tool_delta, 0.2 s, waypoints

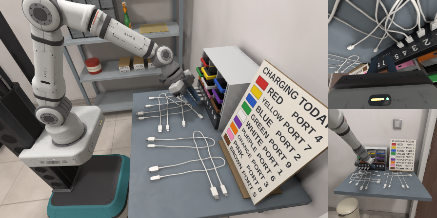R 109 444 547, 59 78 -23, 51 -13 85, 24. Camera 508, -3 66 75, 100 5 0

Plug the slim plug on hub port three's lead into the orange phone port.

R488479522510492518500
